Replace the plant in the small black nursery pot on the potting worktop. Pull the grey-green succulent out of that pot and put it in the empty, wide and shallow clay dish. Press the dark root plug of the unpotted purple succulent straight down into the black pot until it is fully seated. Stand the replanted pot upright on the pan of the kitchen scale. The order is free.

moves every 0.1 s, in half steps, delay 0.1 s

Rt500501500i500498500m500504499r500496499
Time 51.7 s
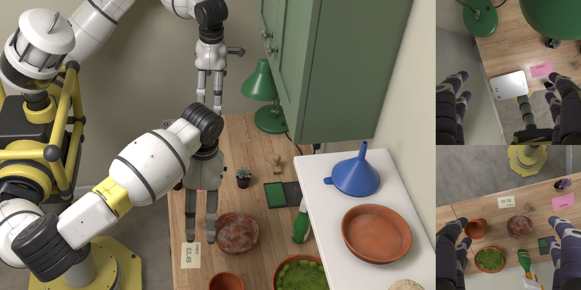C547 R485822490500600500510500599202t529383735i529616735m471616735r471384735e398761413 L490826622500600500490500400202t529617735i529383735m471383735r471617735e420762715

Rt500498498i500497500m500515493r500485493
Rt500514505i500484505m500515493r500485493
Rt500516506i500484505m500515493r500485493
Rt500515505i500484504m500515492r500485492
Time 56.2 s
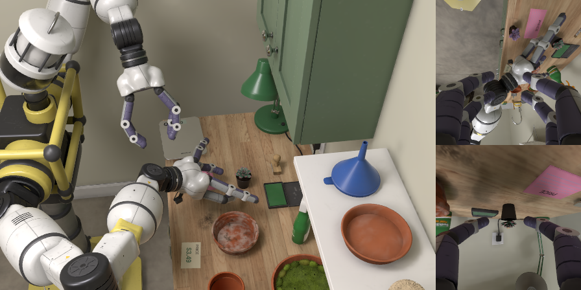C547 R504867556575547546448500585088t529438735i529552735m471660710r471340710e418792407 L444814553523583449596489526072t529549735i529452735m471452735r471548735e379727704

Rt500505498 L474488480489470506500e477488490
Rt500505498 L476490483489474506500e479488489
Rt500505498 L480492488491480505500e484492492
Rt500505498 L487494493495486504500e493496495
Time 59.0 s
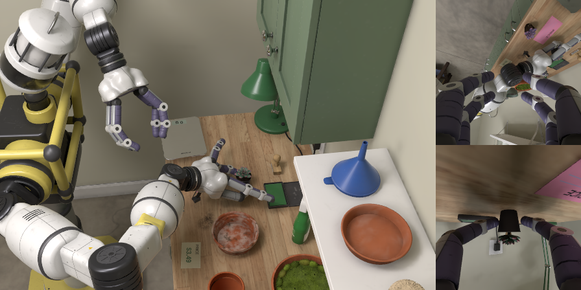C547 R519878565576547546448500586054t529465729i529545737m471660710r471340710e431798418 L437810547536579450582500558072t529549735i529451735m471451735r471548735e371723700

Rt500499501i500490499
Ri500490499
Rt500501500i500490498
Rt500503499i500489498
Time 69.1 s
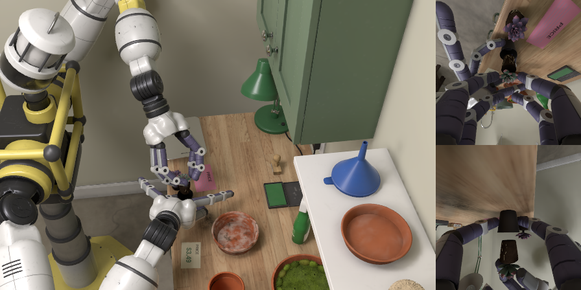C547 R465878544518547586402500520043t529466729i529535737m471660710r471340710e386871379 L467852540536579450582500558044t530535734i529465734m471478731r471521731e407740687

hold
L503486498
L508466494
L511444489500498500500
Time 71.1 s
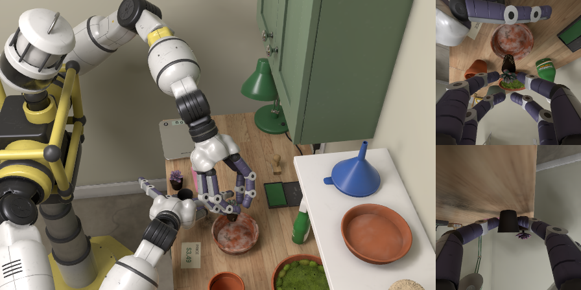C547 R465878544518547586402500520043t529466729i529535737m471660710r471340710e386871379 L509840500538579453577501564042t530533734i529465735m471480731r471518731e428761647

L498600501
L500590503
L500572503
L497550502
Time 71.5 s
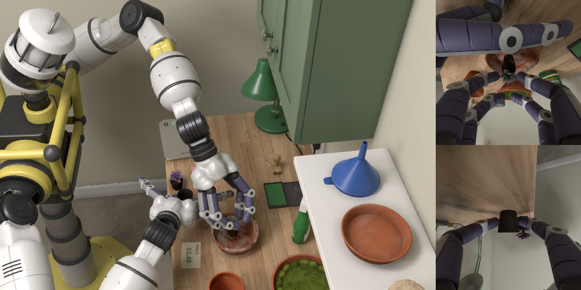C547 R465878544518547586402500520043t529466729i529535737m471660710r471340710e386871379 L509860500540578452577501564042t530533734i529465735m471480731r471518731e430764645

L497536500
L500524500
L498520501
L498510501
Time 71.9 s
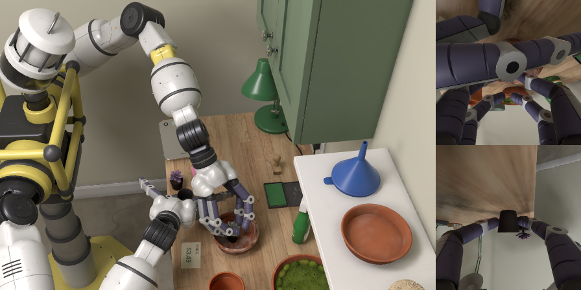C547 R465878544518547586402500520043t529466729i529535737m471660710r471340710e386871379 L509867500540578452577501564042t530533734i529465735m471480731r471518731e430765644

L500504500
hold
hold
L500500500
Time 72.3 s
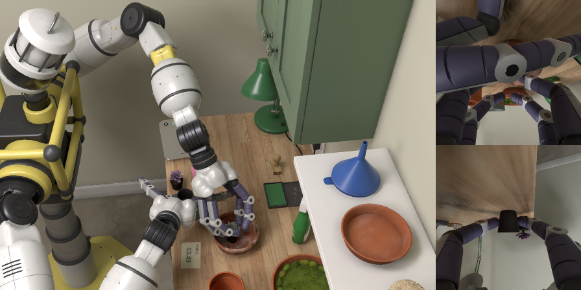C547 R465878544518547586402500520043t529466729i529535737m471660710r471340710e386871379 L509867500540578452577500564042t529533734i529465735m471480731r471518731e430766644

hold
Lt500491498i500515495
hold
L500500500
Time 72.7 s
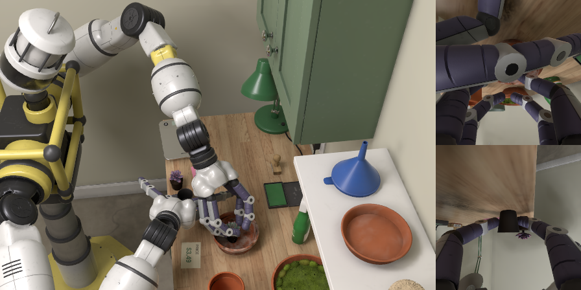C547 R465878544518547586402500520043t529466729i529535737m471660710r471340710e386871379 L509867500540578452577500564042t529533734i529465735m471480731r471518731e431766644

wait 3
Lt500491497i500513496
L500502500t500496499i500506498
L500506500t500501500i500499500
Lt500503500i500498500m500497500r500503500
Lt500504500i500496500m500495500r500505500
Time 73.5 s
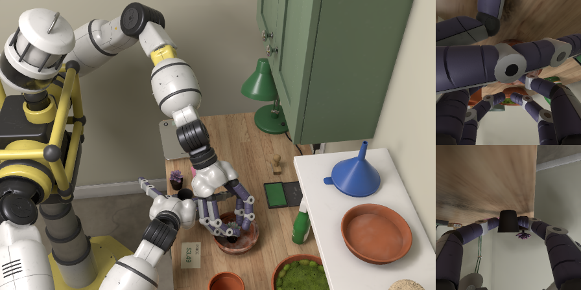C547 R465878544518547586402500520043t529466729i529535737m471660710r471340710e386871379 L509867500540578452577500564044t529534735i529465735m471480731r471518731e431766644

Lt500511500i500489500m500483502r500519502
Lt500517500i500482500m500477503r500525503
Lt500513500i500488500m500479503r500522503
L500500500t500503500i500496500m500486502r500514502
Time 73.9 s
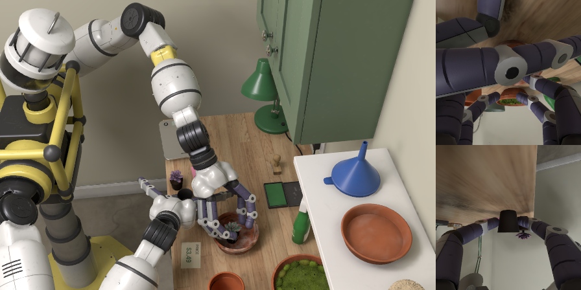C547 R465878544518547586402500520043t529466729i529535737m471660710r471340710e386871379 L509868500540578452577500564073t529550735i529451735m471462733r471538733e431766643

Li500502500
hold
hold
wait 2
Lr500501501
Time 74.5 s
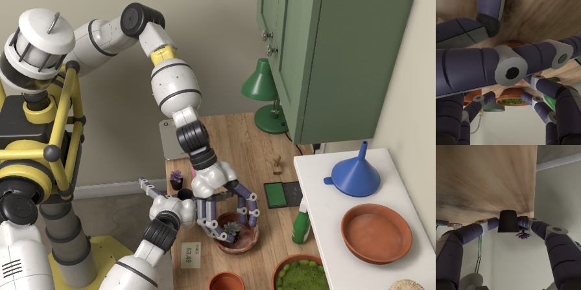C547 R465878544518547586402500520043t529466729i529535737m471660710r471340710e386871379 L509868500540578452577500564073t529549735i529451735m471452734r471548734e431766643

Lr500501501
Lr500501500
L498490501
L495474504500498500500
L493450508
L490430510503496500500
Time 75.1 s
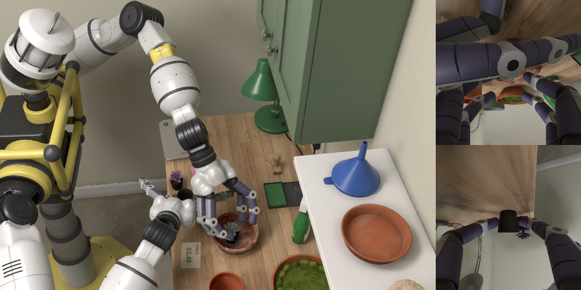C547 R465878544518547586402500520043t529466729i529535737m471660710r471340710e386871379 L508864501540578452576500565073t529549735i529451735m471452734r471549735e430764644

L488412514
L486400514501496502500
L480400523501494502500
L470408533501494502500
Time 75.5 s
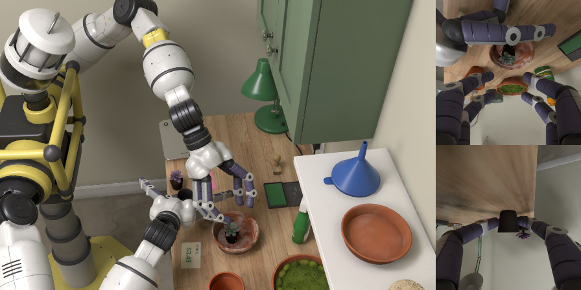C547 R465878544518547586402500520043t529466729i529535737m471660710r471340710e386871379 L505845504542578454574500567073t529549735i529451735m471452734r471549735e425757648

L456434550501494502500
L440470570501494502500
L429496581501496502500
L427504582501496502500
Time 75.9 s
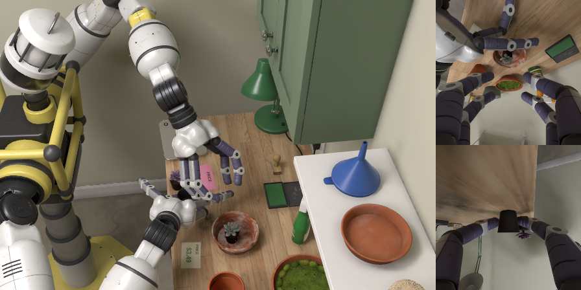C547 R465878544518547586402500520043t529466729i529535737m471660710r471340710e386871379 L495833516544578456571500571073t529549735i529451735m471452734r471549735e415745658

L427506585502494503500
L429506584
L429510581504496505500
L430518583504494505500
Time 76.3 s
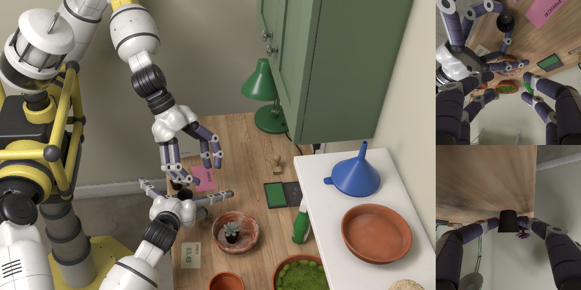C547 R465878544518547586402500520043t529466729i529535737m471660710r471340710e386871379 L479834534546578457568500573073t529549735i529451735m471452734r471549735e401734674

L432528579504494505500
L434540578504494505500
L440554573505494503500
L439566568505496503500
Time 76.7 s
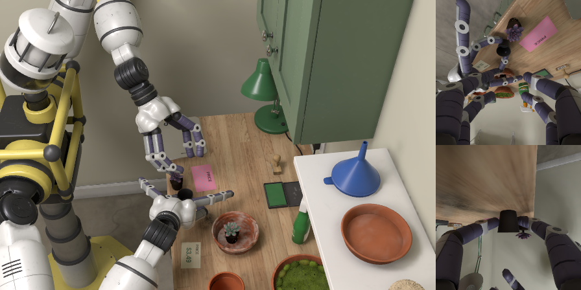C547 R465878544518547586402500520043t529466729i529535737m471660710r471340710e385871379 L464841552547578459565501576073t529549735i529451735m471452734r471549735e387727685

L447564559504496505500e471490515
L455560553504494505500e504506528
L465548540e531520537
L478532527e541526536
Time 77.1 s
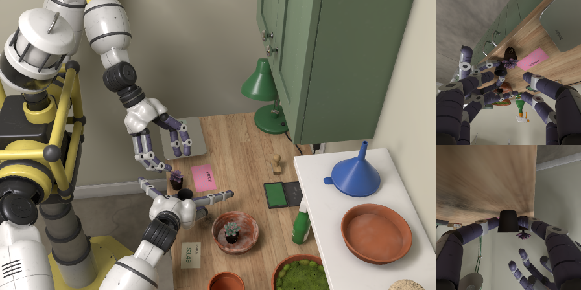C547 R465878544518547586402500520043t529466729i529535737m471660710r471340710e386871379 L453854564548578461562501578073t529549735i529451735m471452734r471549735e379723689

L487520516e539524528
Le523514513
hold
hold
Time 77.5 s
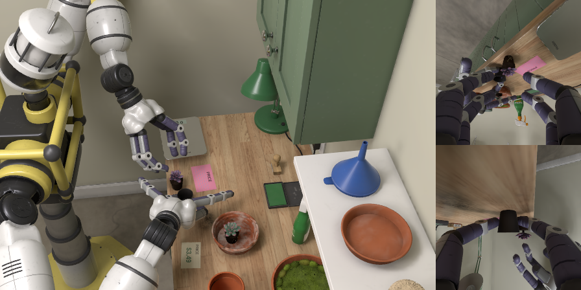C547 R465878544518547586402500520043t529466729i529535737m471660710r471340710e386871379 L451857567548579462562500578073t529549735i529451735m471452734r471549735e384727695

L502502499501498502500e507504499
L509508493e530516502
L519516485e551528500
L530526479e552524485
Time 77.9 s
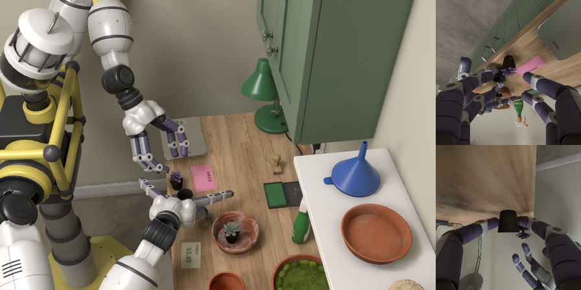C547 R465878544518547586402500520043t529466729i529535737m471660710r471340710e386871379 L451858566548580463561500579073t529549735i529451735m471452734r471549735e387729695

L534532476e541516468
L530532477e530510464
L525532483e525510467
L515528490e525514480
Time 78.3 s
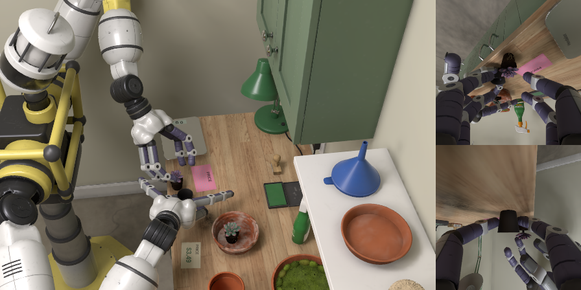C547 R465878544518547586402500520043t529466729i529535737m471660710r471340710e386871379 L458865561547580463561500579073t529549735i529451735m471452734r471549735e397733689

L509524493e525516493
L505514496e516512498
hold
hold
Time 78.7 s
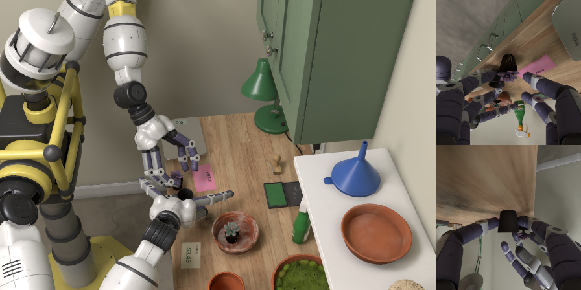C547 R465878544518547586402500520043t529466729i529535737m471660710r471340710e386871379 L460870560547580463561500579073t529549735i529451735m471452734r471549735e402736687

hold
hold
Lt500487500i500512500m500511501r500488500
hold
Lt500487500i500512500m500512500r500488500
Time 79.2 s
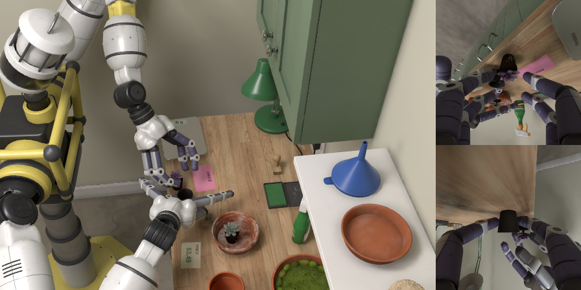C547 R465878544518547586402500520043t529466729i529535737m471660710r471340710e386871379 L460869560547580463561500579073t529549735i529451735m471452734r471549735e402736687

Lt500487500i500512500m500513500r500488500
Lt500487500i500507500m500513500r500488500
Lt500498499i500503499m500501500r500498500
Lt500497497i500509497m500502498r500498498
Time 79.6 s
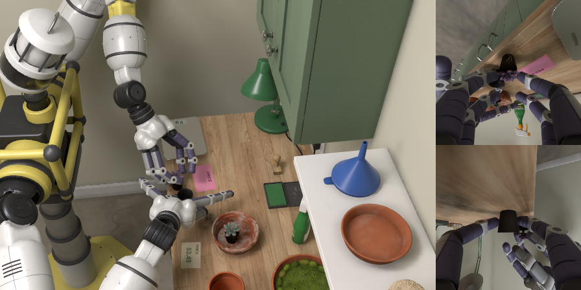C547 R465878544518547586402500520043t529466729i529535737m471660710r471340710e386871379 L460869560548580463561500579045t529533736i529462736m471470735r471531735e402736687

Lt500494496i500515495m500505496r500495497
Lt500490496i500516495m500510496r500491496
hold
Lt500489497i500515496m500505499r500495499
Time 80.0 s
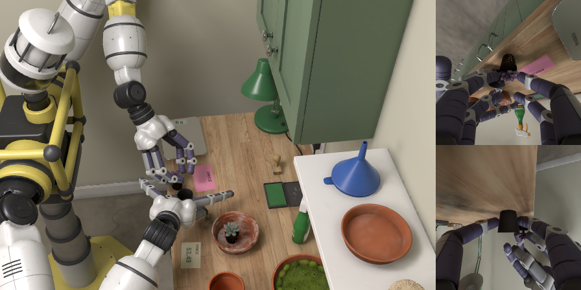C547 R465878544518547586402500520043t529466729i529535737m471660710r471340710e386871379 L460869560547580463561500579043t529533734i529465734m471476732r471525732e402736687

hold
hold
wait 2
L502482499500504500500
L503460498500510500500
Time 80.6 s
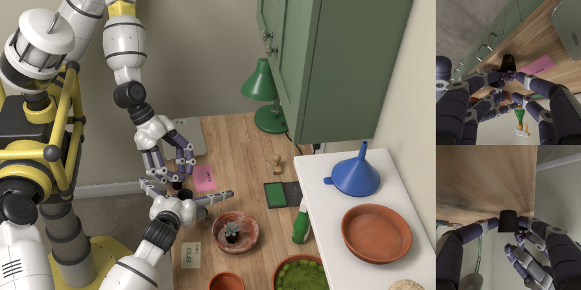C547 R465878544518547586402500520043t529466729i529535737m471660710r471340710e386871379 L460869560548580463561500579039t529531734i529466734m471481731r471520731e402736687

L505434493500520500500
L507422487500526500500
L519428462500532500500
L529448439498536501500
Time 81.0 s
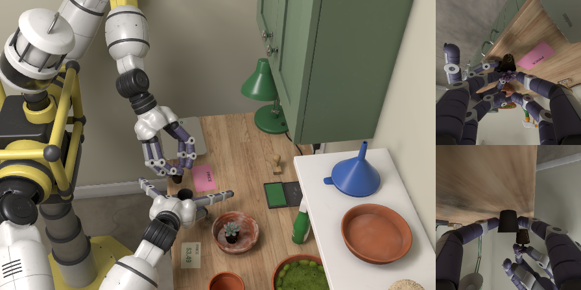C547 R465878544518547586402500520043t529466729i529535737m471660710r471340710e386871379 L461856558543579457571499570038t529531734i529467734m471481731r471520731e403739698

L536480423498534501500
L536504426498526501500e571558470
L524520443497514500500e544534465
L513524465496506498500e520514474
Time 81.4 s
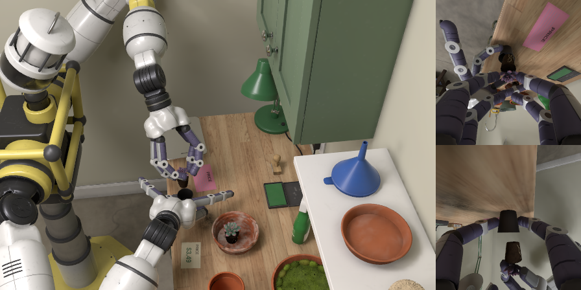C547 R465878544518548586402500520043t529466729i529535737m471660710r471340710e386871379 L467850543530581449586500551038t529530734i529467734m471481731r471520731e418752697

L506518485e506502488
Le499496498
hold
hold
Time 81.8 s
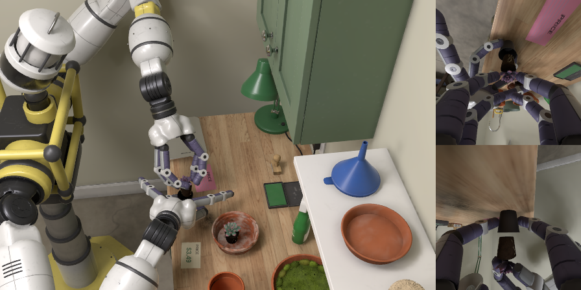C547 R465878544518547586402500520043t529466729i529535737m471660710r471340710e386871379 L469854538529580448587500549038t529530734i529467734m471481731r471520731e421754694

L497516500
L496530501
L496542501
L498544501
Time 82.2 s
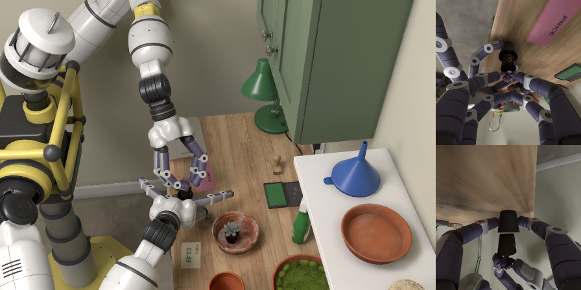C547 R465878544518547586402500520043t529466729i529535737m471660710r471340710e386871379 L468856539529580447587500549038t529530734i529467734m471481731r471520731e421754693

L500536500
L500528500
L500518500
L500514500
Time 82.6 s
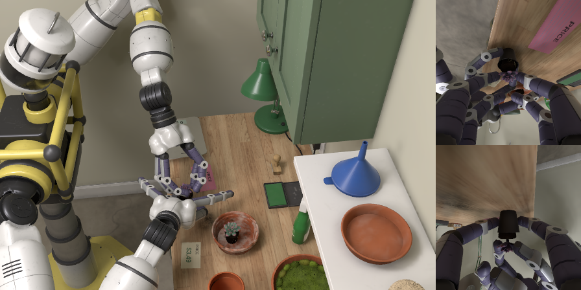C547 R465878544518547586402500520043t529466729i529535737m471660710r471340710e386871379 L468864539530580447587500549038t529530734i529467734m471481731r471520731e423755691

L500514500
L500514500
L500514500
L502514499
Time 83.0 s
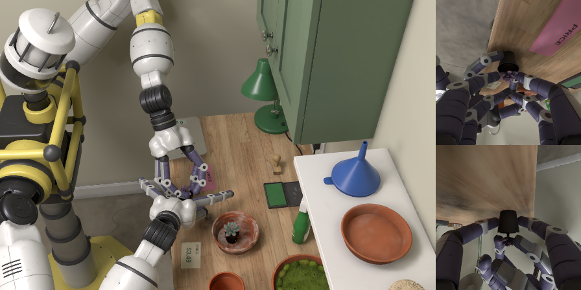C547 R465878544518547586402500520043t529466729i529534737m471660710r471340710e386871379 L468868539529580447587500549038t529530734i529467734m471481731r471520731e423755690

L502512499
hold
hold
hold
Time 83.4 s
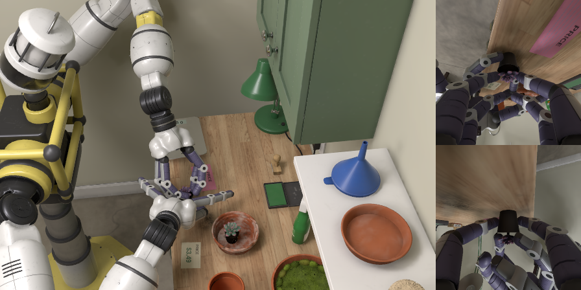C547 R465878544518547586402500520043t529466729i529535737m471660710r471340710e386871379 L468869539529580447587500549038t529530734i529466734m471481731r471520731e424755690

L500500500
hold
hold
hold
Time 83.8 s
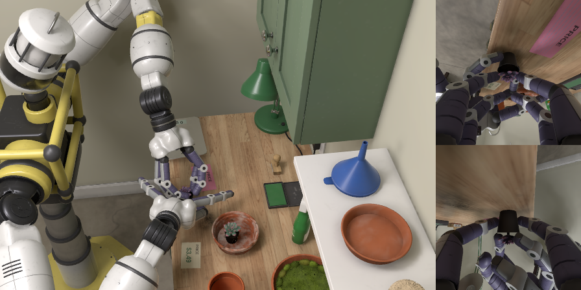C547 R465878544518547586402500520043t529466729i529535737m471660710r471340710e386871379 L468869539529580447587500549039t529531734i529466734m471481731r471520731e424755690

L500500500
hold
hold
hold
L500500500
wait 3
Lt500493498i500511497
L502504499t500497499i500504499
L503508500t500501500i500499500m500499500r500501500
L503508500t500503500i500497500m500497500r500503500
Lt500505500i500496500m500494500r500506500
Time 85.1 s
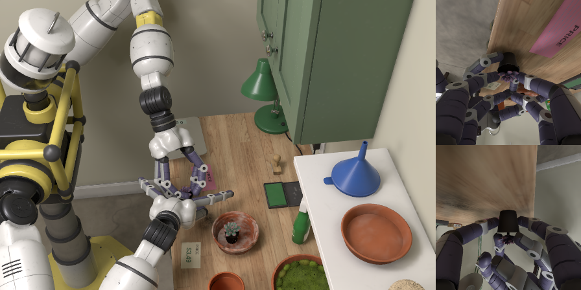C547 R465878544518547586402500520043t529466729i529535737m471660710r471340710e386871379 L468869539530580447587500549041t529532734i529465734m471481731r471520731e424755690

Lt500516500i500485500m500478502r500521502
Lt500515500i500484500m500476503r500523503
L500500500i500491500m500480503r500520503
Lm500489502r500511502
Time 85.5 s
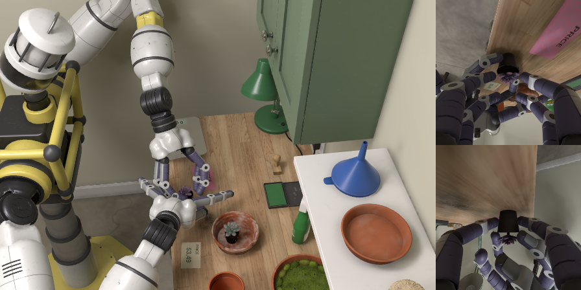C547 R465878544518547586402500520043t529466729i529535737m471660710r471340710e386871379 L468870539529580447587500549061t529542734i529456734m471468732r471532732e424756689

Li500502500
hold
hold
Lm500499500r500501500
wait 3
L500498500
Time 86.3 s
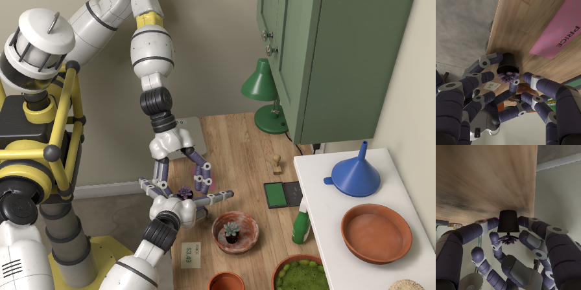C547 R465878544518547586402500520044t529466729i529535737m471660710r471340710e386871379 L468870539530580447587500549072t529549734i529451734m471452734r471548735e424756689

L497486502
L497468505
L502444509501500502500
L510426510
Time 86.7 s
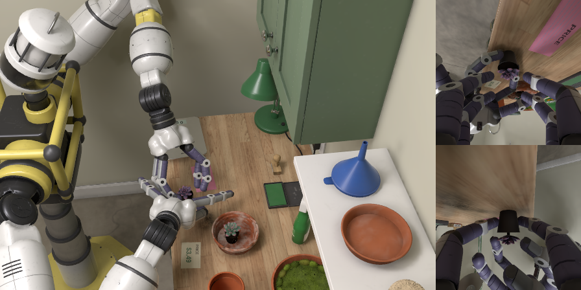C547 R465878544518547586402500520044t529466729i529535737m471660710r471340710e386871379 L468865540530580447587500549072t529549734i529451734m471452734r471548735e423755691

R501500502 L531418501502500503500
R501498502 L552420492504500502500
R502488506 L570424486
R498472514 L579426484501500502500
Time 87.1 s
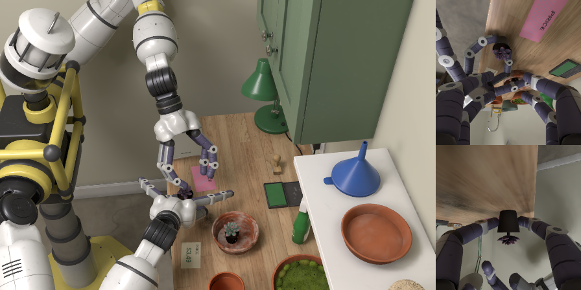C547 R466878545518547586402500520044t529466729i529535737m471660710r471340710e386871379 L476848539529581449587500549072t529549734i529451734m471452734r471548735e423756695

R496458531 L579428484501500502500
R496450547 L582428481
R494460571 L572436482500498497500
R492476590 L561446487500498497500
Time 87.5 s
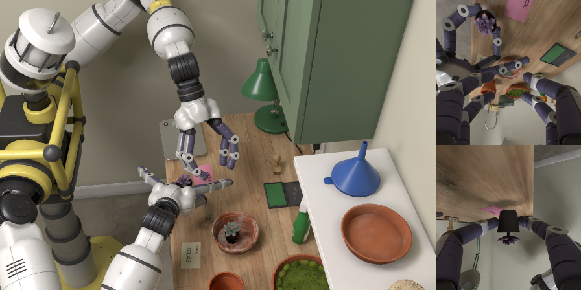C547 R465869553518548586402500520044t529466729i529535737m471660710r471340710e394872383 L493832536526583450588501548072t529549734i529451734m471452734r471548735e429761689

R491490601e588520566 L545456490
R490494604e586516570 L535472493
R489496603e581516574 L518488496
R489498603e580518582
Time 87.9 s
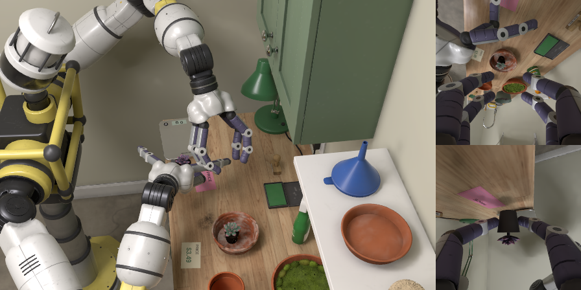C547 R463866575517548586402500520044t529466729i529535737m471660710r471340710e414875398 L502824534526583451588501548072t529549734i529451734m471452734r471548735e431763683

R490500604e577514585
R490500604e573514590 L500500500499498498500
R490498604
R491500599
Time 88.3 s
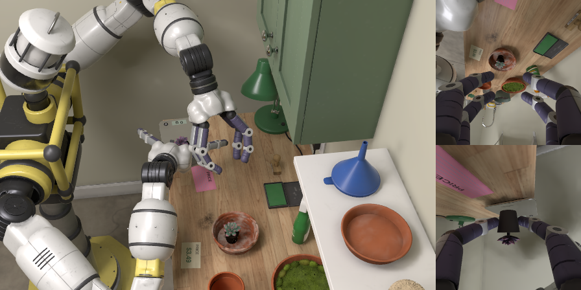C547 R461866597517548586402500520044t529466729i529535737m471660710r471340710e431877417 L502823534527583451587500549072t529549734i529451734m471452734r471548735e431763683

R493510582
R494524561
R496528531
R499530508
